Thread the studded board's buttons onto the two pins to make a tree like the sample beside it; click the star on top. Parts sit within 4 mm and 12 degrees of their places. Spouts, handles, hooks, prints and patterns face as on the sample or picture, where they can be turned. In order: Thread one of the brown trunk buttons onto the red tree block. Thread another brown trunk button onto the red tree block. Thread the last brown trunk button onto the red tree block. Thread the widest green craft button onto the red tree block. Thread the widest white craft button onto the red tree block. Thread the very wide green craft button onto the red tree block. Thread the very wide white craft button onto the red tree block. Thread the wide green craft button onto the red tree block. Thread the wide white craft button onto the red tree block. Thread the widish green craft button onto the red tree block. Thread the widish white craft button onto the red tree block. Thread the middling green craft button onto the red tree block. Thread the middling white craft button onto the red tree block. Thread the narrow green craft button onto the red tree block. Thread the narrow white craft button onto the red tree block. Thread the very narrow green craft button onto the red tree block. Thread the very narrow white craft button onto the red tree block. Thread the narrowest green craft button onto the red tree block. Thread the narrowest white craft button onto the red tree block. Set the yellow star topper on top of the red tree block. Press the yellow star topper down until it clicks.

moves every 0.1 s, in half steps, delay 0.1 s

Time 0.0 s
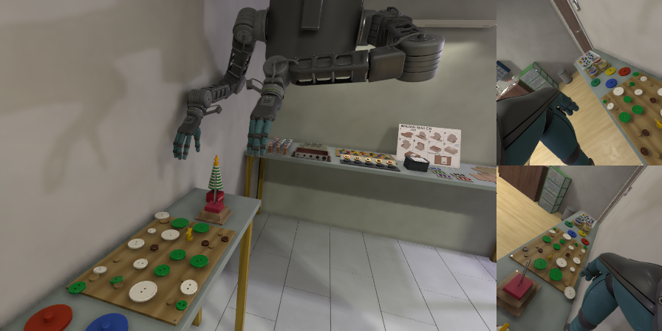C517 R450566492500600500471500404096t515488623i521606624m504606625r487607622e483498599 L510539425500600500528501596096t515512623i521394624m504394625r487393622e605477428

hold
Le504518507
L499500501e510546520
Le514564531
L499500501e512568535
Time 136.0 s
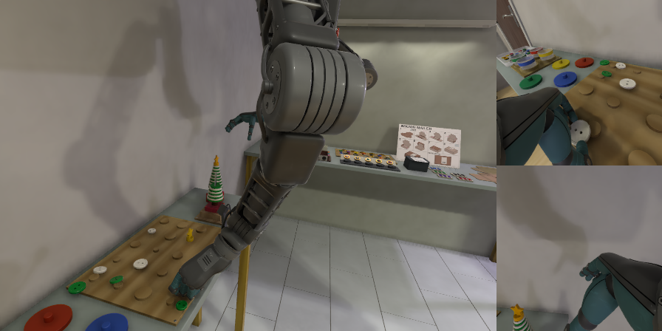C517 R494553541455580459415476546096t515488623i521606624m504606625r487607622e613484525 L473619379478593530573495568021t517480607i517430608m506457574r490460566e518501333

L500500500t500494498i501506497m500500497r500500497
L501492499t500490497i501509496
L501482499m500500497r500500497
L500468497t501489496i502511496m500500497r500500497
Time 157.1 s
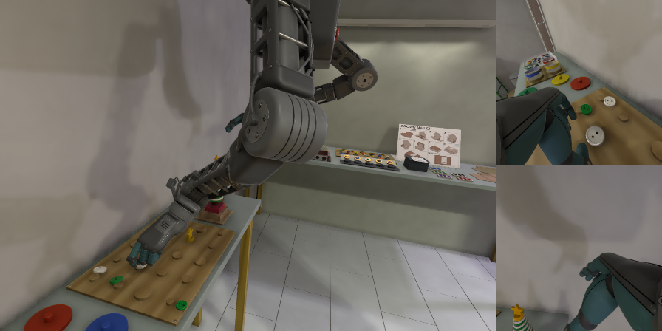C517 R494553541456580459415476546096t515488623i521606624m504606625r487607622e613484525 L441610392468594515545501590027t516482607i516424608m506457574r490460566e514514348

L472536517
L485534510
L494524505
L499512499
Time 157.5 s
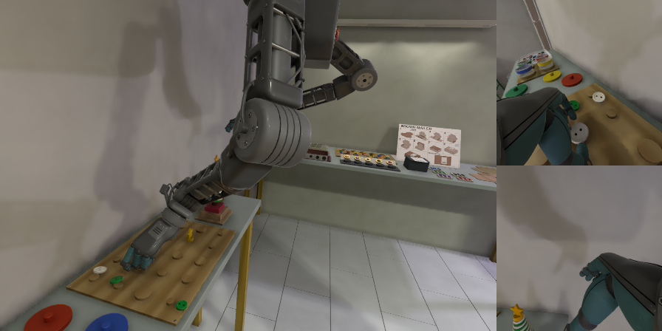C517 R494553541455580459415476546096t515488623i521606624m504606625r487607622e613484525 L437617395469594515545501590027t516482607i516424608m506457574r490460566e511518355

hold
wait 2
L501500499t501494500i501506500
L503502497t501493500i500503500
Lt500496499i500504499m500500499r500500499
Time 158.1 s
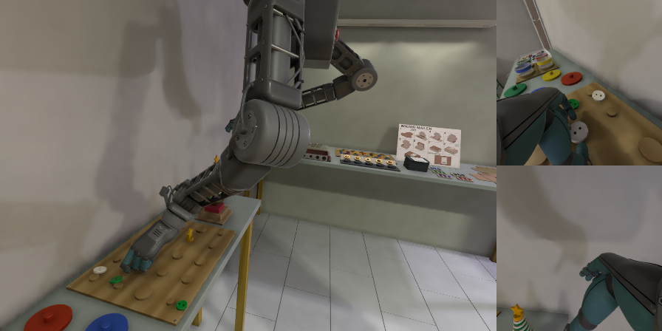C517 R494553541455580459415476546096t515488623i521606624m504606625r487607622e613484525 L437618394469594515545501590025t516481607i517425608m506457574r490460566e510519356

Lt500493500i500505500m500499500r500500501
hold
Lt500498500i500501500
L500492500t500501498i501505498m500500499r500499499
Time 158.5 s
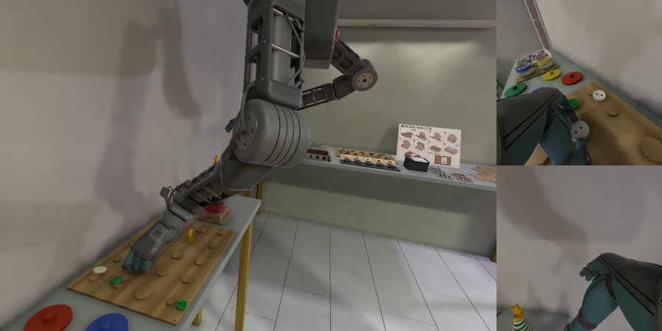C517 R494553541455580459415476546096t515488623i521606624m504606625r487607622e613484525 L437618394469594515545501590017t517475607i517430608m506456574r490460566e510519355

L500482500m500500497r500500497
L500468500t500498498i501506498
L500460500t501495499m500500497r500500497e501486477
L500470500i501505499m500500497r500500497
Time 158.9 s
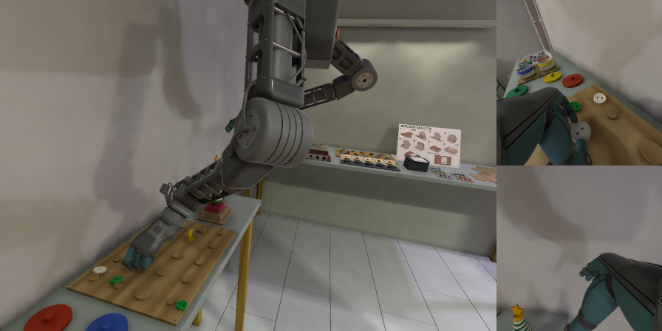C517 R494553541455580459415476546096t515488623i521606624m504606625r487607622e613484525 L437615394469594515545501589018t517477606i517432607m506456572r490460564e511518354

Lt500494498i501507498m500500497
Lm500500497r500500497
L500500500t500496498i501506498m500500497
L500494500m500500497r500499497
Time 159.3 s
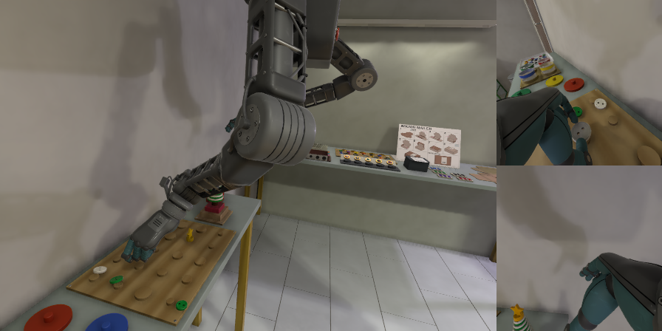C517 R494553541455580459415476546096t515488623i521606624m504606625r487607622e613484525 L437610394469594515545501590017t517476607i517432608m506456568r490460561e511516351

L503472506500504500500m500500497
L508446515499512499500r500499498
L515428532497526500500m500499498
L524422551499542501500e494468452
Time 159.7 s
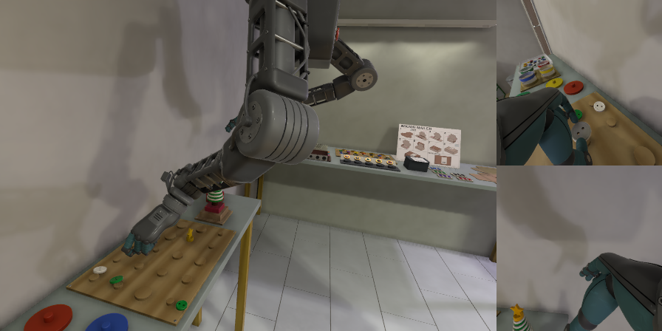C517 R494553541455580459415476546096t515488623i521606624m504606625r487607622e613484525 L437607395469594515546501589017t517476606i517431608m506456565r490459558e512515349

L529430563500550500500t500495498i501507497r500499499e487466453
L529440565500554500500t500494498i501508497e482468459
L530450567500558500500t500493498i501509497r500499499
L530456567500560500500t500494498i501508497
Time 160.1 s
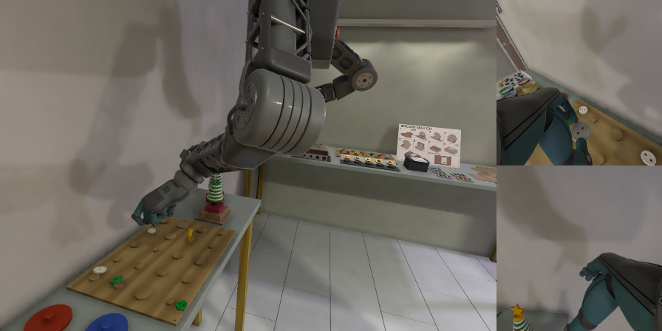C517 R494553541456580459415476546096t515488623i521606624m504606625r487607622e613484525 L443590408476594523573502568017t517476607i517432608m506455563r490458556e510508340

L529462565500558500500t500495498i501507497m500500499
L529466568500558500500t500496498i501506497
L529470568500560500500
L529472568500560500500i501506498e461486489
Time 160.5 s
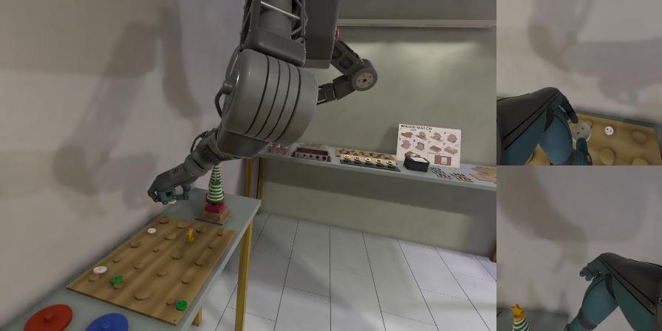C517 R494553541456580459415476546096t515488623i521606624m504606625r487607622e613484525 L450582422487595530595502532017t517476607i517432608m506455562r490457556e506504335

L530474570500560500500t500495498i501507497e458490495
L531474571500558500500t500494498e457494500
L531476574500558500500t500492497i502509496
L533478576500558500500t500494498i502508497
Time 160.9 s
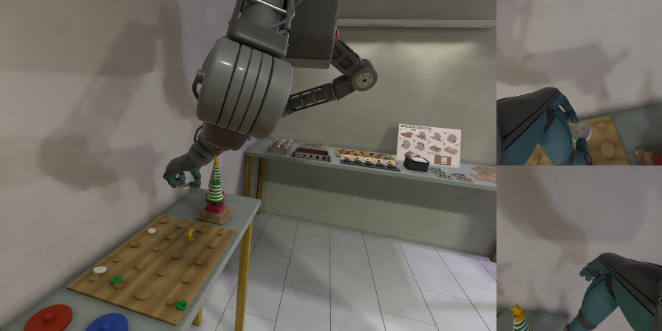C517 R494553541455580459415476546096t515488623i521606624m504606625r487607622e613484525 L457577436501595532599503490017t517476607i517432608m506455562r490457556e498502334

L535482581500558500500t500492497i502509496
L538484587500556500500t500491497i501510496
L539490591500550500500t500490496i501511495
L538496587500542500500e453530558
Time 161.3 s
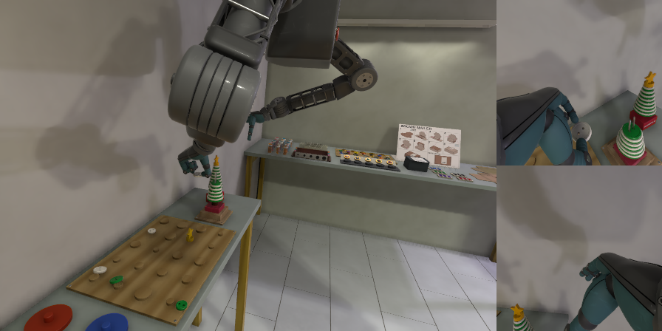C517 R494553541455580459415476546096t515488623i521606624m504606625r487607622e613484525 L464574451512595529590503456017t517476607i518432608m506455562r490457556e489505339

L531504568499528499500t501491497i502510496
L520508544499514499500t501490496i502511495
L511508522t501491497i502510496
Lt500495498i501507497r500499500
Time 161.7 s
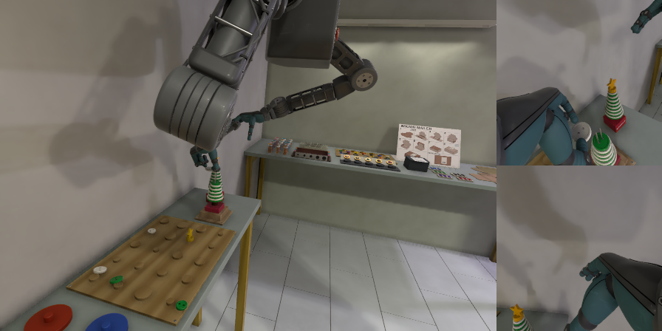C517 R494553541455580459415476546096t515488623i521606624m504606625r487607622e613484525 L471573466519595524575502434017t517476607i517432608m506455562r490457556e482510350

L500500500t500496498i501506498
hold
L501500501
L511506512500502500500
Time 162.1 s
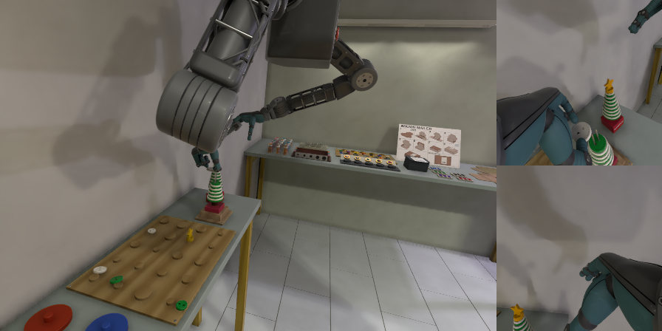C517 R494553541455580459415476546096t515488623i521606624m504606625r487607622e613484525 L472574468519595524575501434017t517476607i517432608m506455562r490456556e482511351

L523512523
L523512523499502499500
L511512512
L501508504
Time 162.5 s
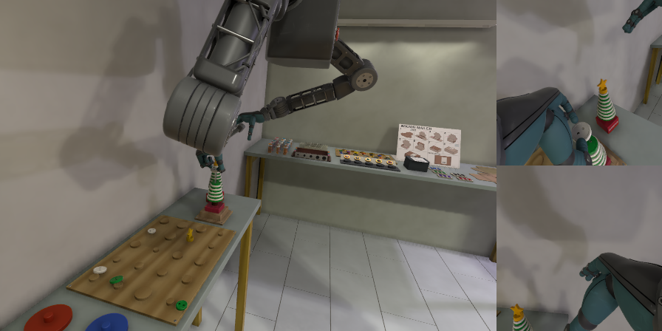C517 R494553541455580459415476546096t515488623i521606624m504606625r487607622e613484525 L475576471520595524574501433017t517476607i517432608m506455562r490456556e484514354

L500508500
L500508500
L499508499
L500506500
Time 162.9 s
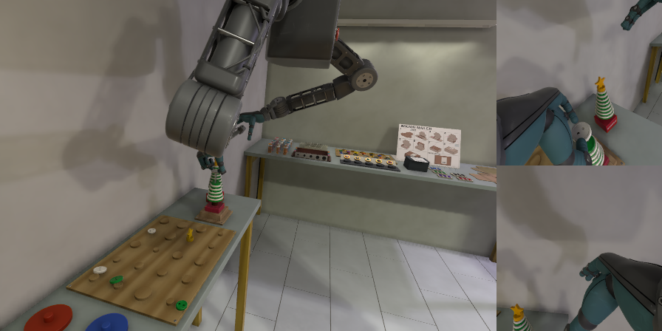C517 R494553541456580459415476546096t515488623i521606624m504606625r487607622e613484525 L476577472520595523574501433017t517476607i517432608m506455562r490456556e484514355

hold
hold
hold
L500516500
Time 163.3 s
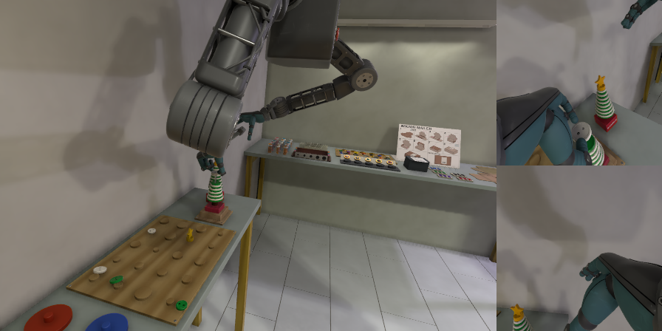C517 R494553541455580459415476546096t515488623i521606624m504606625r487607622e613484525 L475579472520595523574501433017t517476607i517432608m506455562r490456556e485514355

L500534500
L500542500
L500536500
L500522500
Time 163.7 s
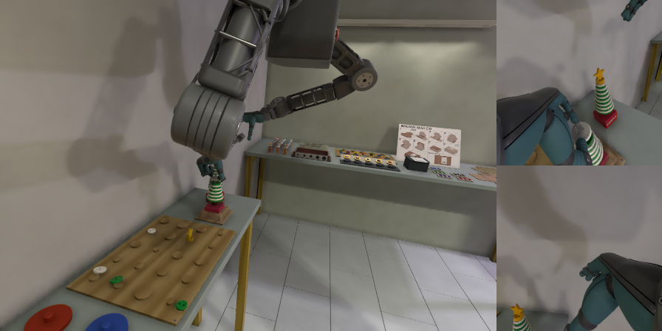C517 R494553541455580459415476546096t515488623i521606624m504606625r487607622e613484525 L475584472520595523574500433017t517476607i517432608m506455562r490456556e486515356

hold
L500500500
hold
Lt500497499i501504498
Lt500499500i500502500
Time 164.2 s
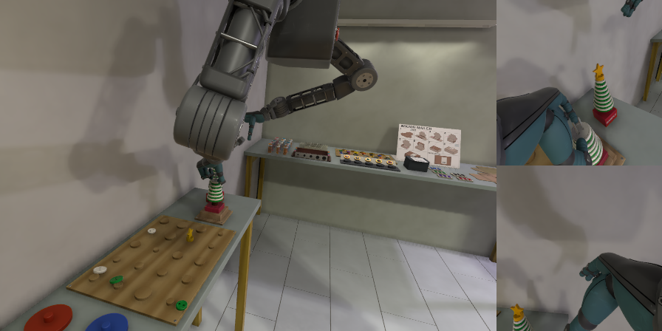C517 R494553541455580459415476546096t515488623i521606624m504606625r487607622e613484525 L475587472520595523574501433017t517476607i517432608m506455562r490456556e487516356

Lt500501500i500499500
Lt500504500i500497500
Lt499505500i499495500
Lt499503500i499495500m500501505r500502504
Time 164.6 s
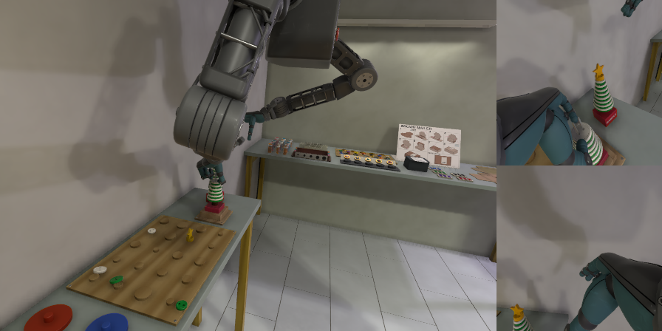C517 R494553541455580459415476546096t515488623i521606624m504606625r487607622e613484525 L475587472520595523574501433019t517477607i517431608m506455562r490456556e487516356

Lm500501506r500501505
Li500499499m500500506r500501505
L497498497m500500506r500501505
L490492485m500500505r500501504e488490487
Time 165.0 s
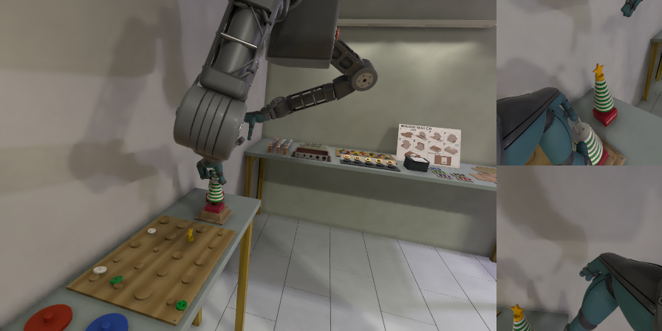C517 R494553541455580459415476546096t515488623i521606624m504606625r487607622e613484525 L475587472520595523574501433024t516480607i516426608m506456569r490458561e487516356

L481484469500498500500m500501504r500501504e483480472
L465486440497490500500r500501502e491468451
L457492415496482501500e504460438
L452502398493472501500m500500501
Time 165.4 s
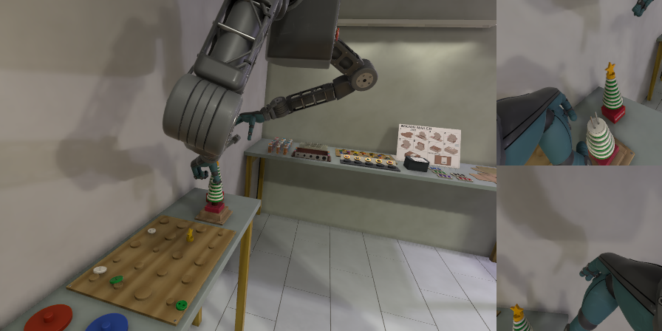C517 R494553541456580459415476546096t515488623i521606624m504606625r487607622e613484525 L470584463519596523577500436024t516480607i516426607m506457574r490459566e484512351

L453508397492466500500
L456516400492460500500
L457518401492458500500
L460522404490456498500e522476467
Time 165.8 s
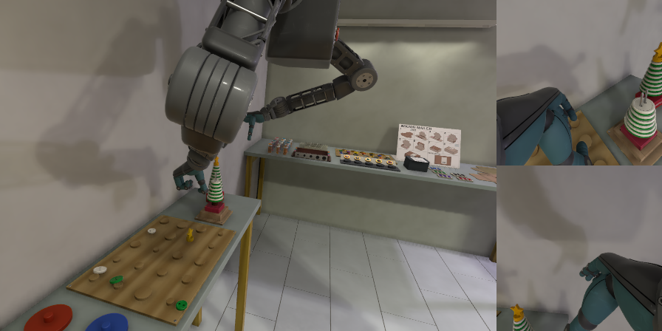C517 R494553541455580459415476546096t515488623i521606624m504606625r487607622e613484525 L460586442513597522590497457024t516480607i516426607m506457574r490460566e489504339

L460522407489454499500e516480475
L461524409487454501500
L464524409489454499500
L463526410489454499500
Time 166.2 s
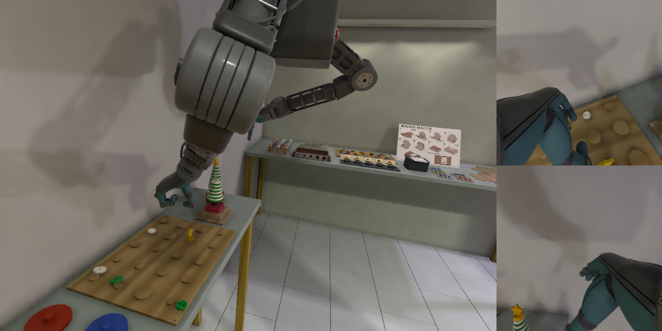C517 R494553541456580459415476546096t515488623i521606624m504606625r487607622e613484525 L452590423508598518599494488024t516480607i516426607m506457574r490460566e493500333

L463528410489454499500
L463530410489454499500
L461530409489454499500e501500499
L460534407489456499500e497502503
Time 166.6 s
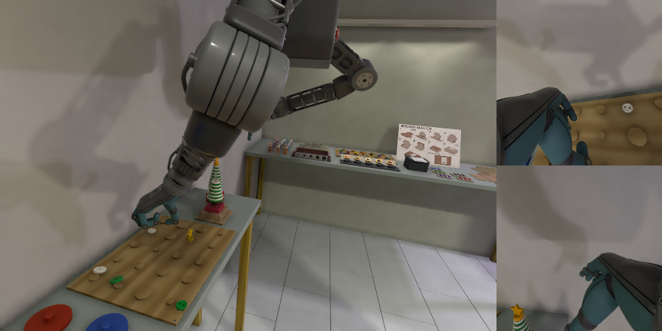C517 R494553541456580459415476546096t515488623i521606624m504606625r487607622e613484525 L444596404503599513597494522024t516480607i516426607m506457574r490460566e497499331

L459536406489460499500e498504504
L459542406490464498500e498506507
L459546408492468500500e495510510
L462544427493476501500
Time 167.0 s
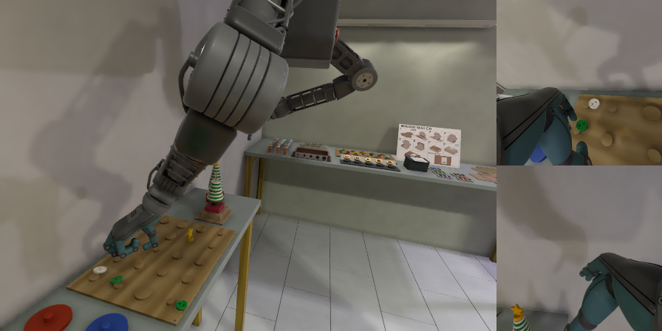C517 R494553541456580459415476546096t515488623i521606624m504606625r487607622e613484525 L435604384501600506588496548024t516480607i516426607m506457574r490460566e496499332

L474538453496486501500
L487522479
L495508491
hold
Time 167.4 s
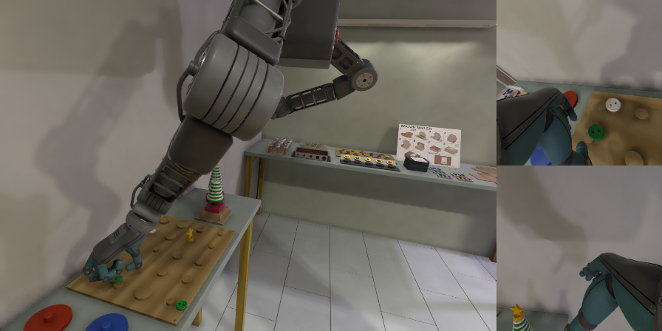C517 R494553541455580459415476546096t515488623i521606624m504606625r487607622e613484525 L431610375500600504583498556024t516480607i516426607m506457574r490460566e495502334

hold
L492506515500496500500
L484514527499490501500
L483526532497488503500
L490536519497490503500
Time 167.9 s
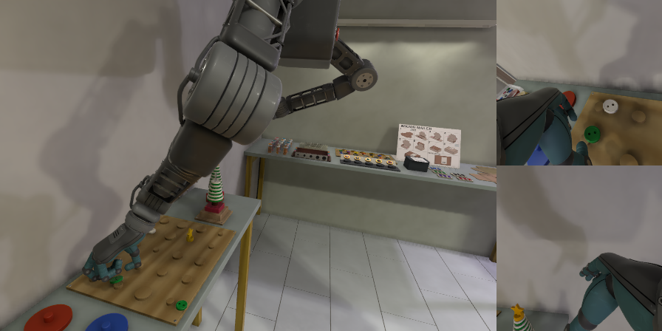C517 R494553541456580459415476546096t515488623i521606624m504606625r487607622e613484525 L430611377500600504582498557024t516480607i516426607m506457574r490460566e495505337

L498532507499494501500
L501522499
L502510496
hold
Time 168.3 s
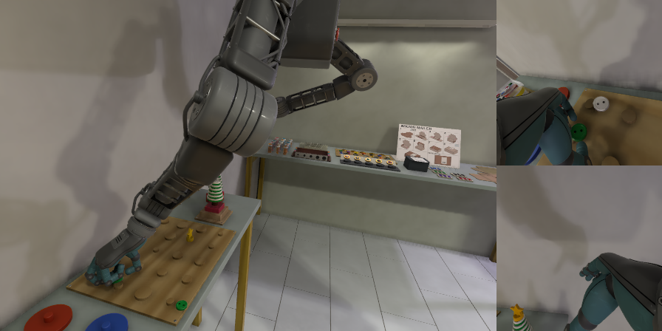C517 R494553541455580459415476546096t515488623i521606624m504606625r487607622e613484525 L428618380499600503578499562024t516480607i516426607m506457574r490460566e495510344

hold
Lt501493499i501506500
L501502499t501487499i501512500
Lt501492500i501504500
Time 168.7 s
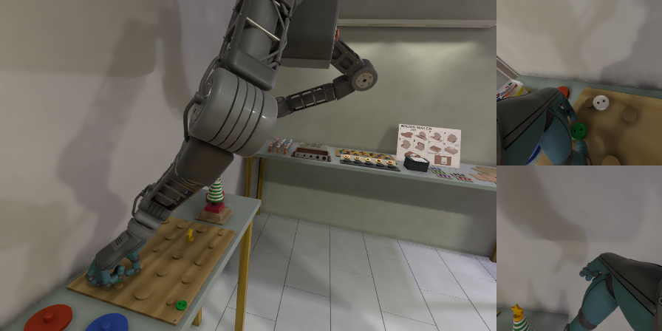C517 R494553541455580459415476546096t515488623i521606624m504606625r487607622e613484525 L428618380498600503578500562018t517477607i517430608m506457574r490460566e495510344

Lt500499499i500500499m500500499
Lt501496497i501504497m500500497r500500497
L500500500t500493496i501508496
L499492501m500500497r500500497
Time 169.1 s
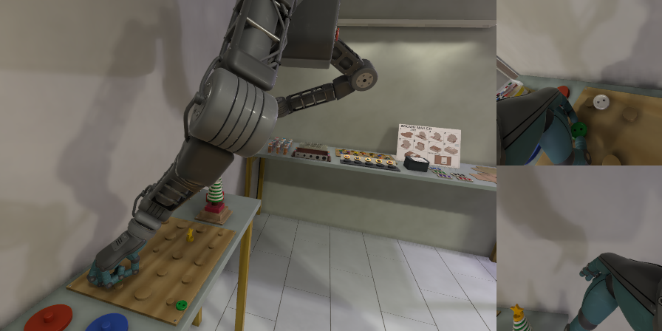C517 R494553541455580459415476546096t515488623i521606624m504606625r487607622e613484525 L428619379498600503578500562013t517473606i517432607m506457572r490460564e496510344

L496482504t501491497i502509497m500500497r500500497
L497468503m500500497
L497458503t501492498i501508498m500500497r500500497e496480477
L500470500t500495499i500505499m500500497r500499497e494484481
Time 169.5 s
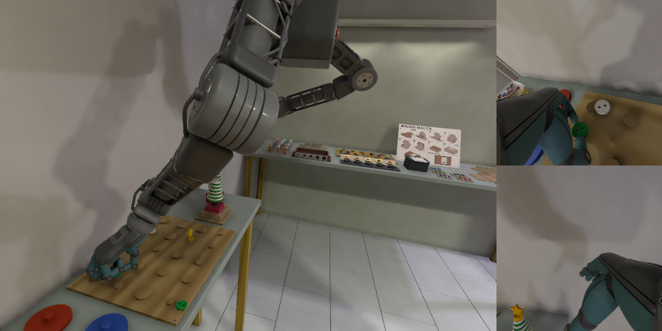C517 R494553541455580459415476546096t515488623i521606624m504606625r487607622e613484525 L428614380498600503578500562013t517473606i518433607m506457569r490460560e496509342

Lt500496499i500504499m500500497
L501500501m500500497r500499498
Lm500500497r500499498
Lt501495498i501505498m500499498
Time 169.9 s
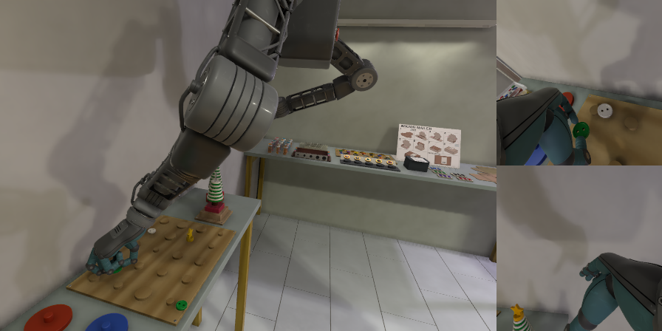C517 R494553541455580459415476546096t515488623i521606624m504606625r487607622e613484525 L428611380498600503578500562013t517473607i517433607m506456565r490459558e495507340

hold
L501486504
L505460509500502500500
L515436526501508501500
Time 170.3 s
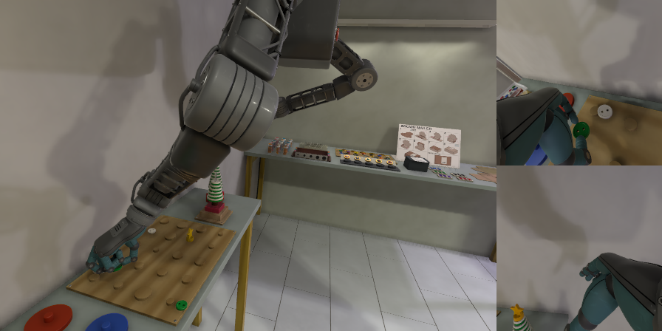C517 R494553541455580459415476546096t515488623i521606624m504606625r487607622e613484525 L428609381498600503578500562013t518473607i517433607m506456563r490458556e495507339

L528420550503516500500
L540420575504522502500t500495498r500499500
L547426586506526500500t500494498i501506498e501484486
L553438592506528500500t500492497i501507497m500499499e499494496
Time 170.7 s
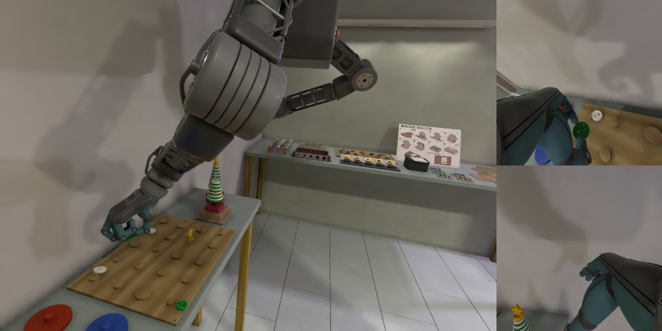C517 R494553541455580459415476546096t515488623i521606624m504606625r487607622e613484525 L434594392498600505585499553013t518473606i517433607m506456563r490457556e496502334

L551446594506530500500t500491497i501508497e500502503
L552454598506532500500t501490496i502509496
L554458599507534502500t500494497i501506498
L554462599508536500500t500495498i501505498
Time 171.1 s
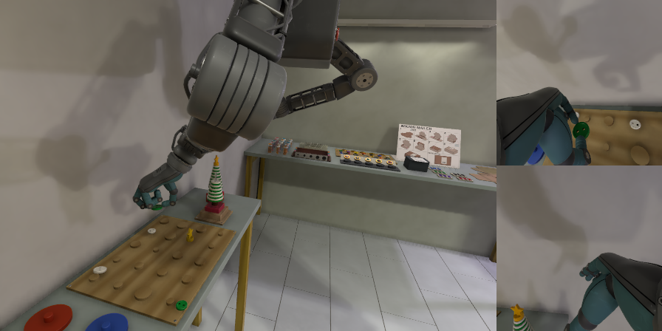C517 R494553541455580459415476546096t515488623i521606624m504606625r487607622e613484525 L445583412499600509594498533013t517472607i517433608m506455562r490457556e496502334

L554466599508536500500e500524524
L552470601506534500500e500530533
L556474602506532500500e501534540
L558476604507532499500
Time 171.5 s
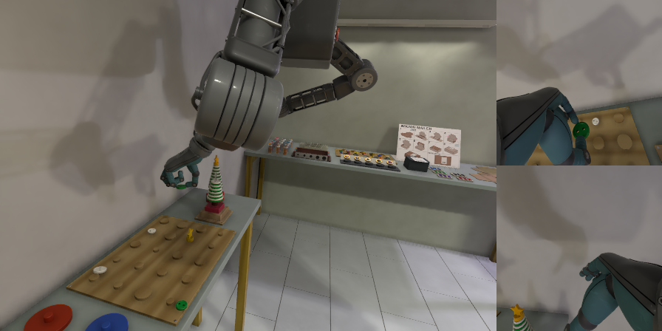C517 R494553541455580459415476546096t515488623i521606624m504606625r487607622e613484525 L457576433501599513600498508013t517472607i517433608m506455562r490457556e497507339

L558480604508530500500
L556486605507526502500
L558494604504522502500e509542570
L547500589503516500500e505536565
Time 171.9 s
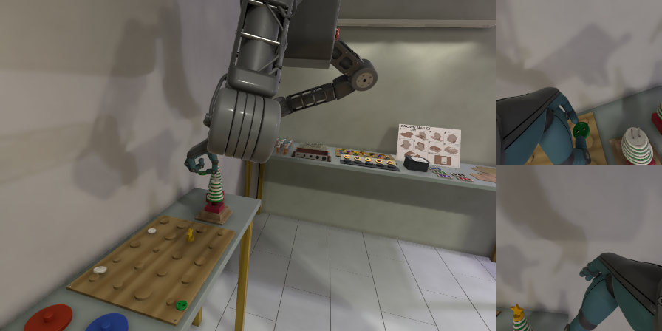C517 R494553541455580459415476546096t515488623i521606624m504606625r487607622e613484525 L469573454504598517599498488013t517472607i517433608m506455562r490457556e499515350

L535506563501510499500
L519510534501504499500
L509506513
hold
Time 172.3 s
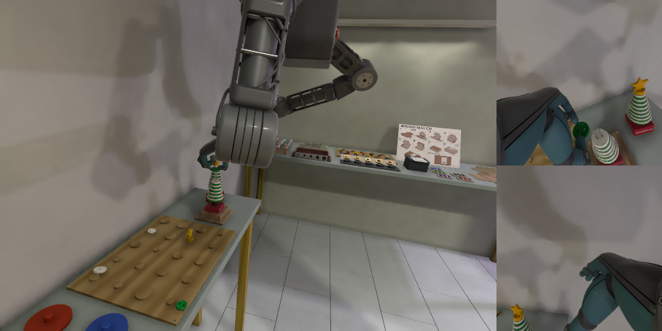C517 R494553541455580459415476546096t515488623i521606624m504606625r487607622e613484525 L475574466505598518598498482013t517472607i517433608m506455562r490457556e501521361

hold
hold
L503508516497490503500
L507514532494480505500
L508514533496484504500
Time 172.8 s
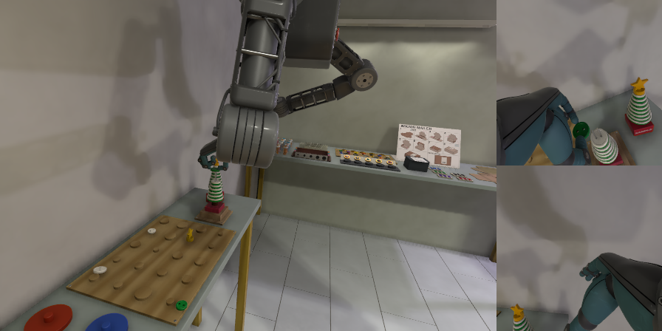C517 R494553541455580459415476546096t515488623i521606624m504606625r487607622e613484525 L475574466504598517599499485013t517472607i517433608m506455562r490457556e502522363

L503510516
L500510503
L500508503
L500508500
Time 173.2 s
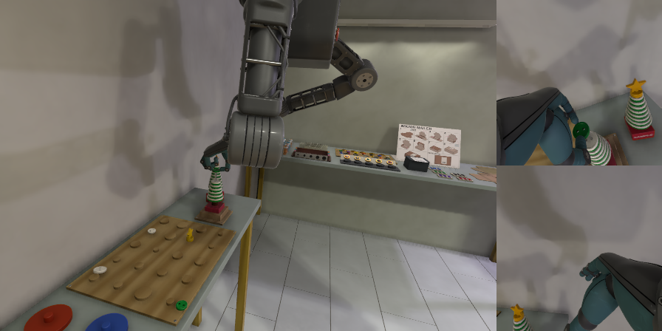C517 R494553541455580459415476546096t515488623i521606624m504606625r487607622e613484525 L476577471501599515600500492013t517472607i517433608m506455562r490457556e505524370

L499508499
hold
hold
hold
